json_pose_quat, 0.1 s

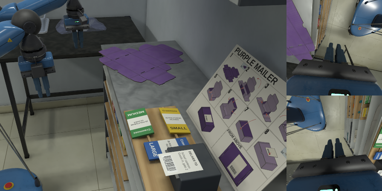R 338 -169 141, 5 1 -100, 100 0 5, 12. L 502 170 141, 1 0 -100, -100 0 -1, 12. Base. Camera 354 -981 637, 31 78 -55, 94 -34 4
{"right": {"position": [0.338, -0.169, 0.141], "rotation": [0.015, 0.707, 0.707, 0.024], "gripper": 0.012}, "left": {"position": [0.502, 0.170, 0.141], "rotation": [0.001, -0.707, 0.707, -0.004], "gripper": 0.012}, "base": [0.000, 0.000, 0.000]}

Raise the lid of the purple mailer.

{"right": {"position": [0.338, -0.168, 0.141], "rotation": [0.014, 0.706, 0.707, 0.024]}, "left": {"position": [0.502, 0.170, 0.140]}, "base": [0.007, 0.006, -0.003]}
